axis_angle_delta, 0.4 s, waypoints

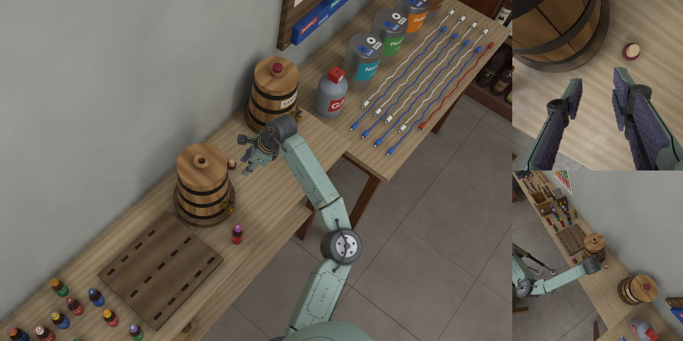R 847 -65 110, 14 32 -94, 91 -41 0, 34. Base. Camera 62 181 1496, 48 -17 -86, -24 -97 6

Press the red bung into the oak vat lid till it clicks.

position: 5.8 0.3 -4.8; rotation: 0.46 -0.30 -0.83 17.7
base: 0.0 0.0 0.0
